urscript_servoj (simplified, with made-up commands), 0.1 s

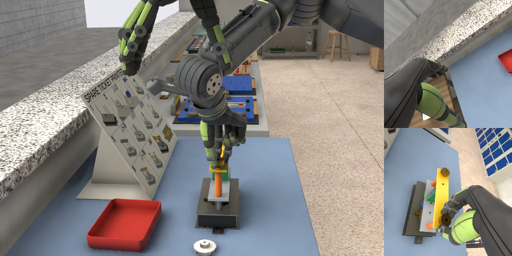R joints 115 14 -134 77 113 -98 160, 503 -212 154, -1 0 -100, -41 -91 1, 17, tips 16 29 124, 24 61 125, 6 62 125, -10 40 63, -21 39 57. L joints 111 21 -73 80 -106 98 -124, 552 68 409, 0 0 -100, -100 0 0, 96, tips 15 12 123, 21 -106 124, 4 -106 125, -13 -107 122, -28 -104 102. Torso joints 417. Base. Camera 503 619 513, 6 -94 -33, -100 -5 -3
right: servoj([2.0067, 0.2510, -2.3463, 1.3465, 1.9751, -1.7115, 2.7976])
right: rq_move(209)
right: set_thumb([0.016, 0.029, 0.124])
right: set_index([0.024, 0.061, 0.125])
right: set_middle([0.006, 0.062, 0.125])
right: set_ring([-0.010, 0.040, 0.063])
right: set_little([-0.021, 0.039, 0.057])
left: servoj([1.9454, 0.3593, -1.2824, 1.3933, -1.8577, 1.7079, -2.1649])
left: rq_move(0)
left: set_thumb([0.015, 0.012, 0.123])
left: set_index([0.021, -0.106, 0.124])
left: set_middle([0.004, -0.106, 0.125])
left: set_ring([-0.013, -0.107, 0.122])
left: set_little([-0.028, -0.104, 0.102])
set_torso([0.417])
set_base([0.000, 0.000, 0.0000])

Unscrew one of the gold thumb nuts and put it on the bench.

right: servoj([2.0396, 0.3435, -2.2843, 1.5848, 1.6996, -1.6238, 2.5805])
right: rq_move(249)
right: set_thumb([0.017, 0.048, 0.118])
right: set_index([0.023, 0.053, 0.122])
right: set_middle([0.005, 0.054, 0.122])
right: set_ring([-0.010, 0.040, 0.061])
right: set_little([-0.021, 0.039, 0.056])
left: servoj([1.9452, 0.3590, -1.2826, 1.3956, -1.8581, 1.7083, -2.1627])
set_base([0.000, 0.000, -0.0004])
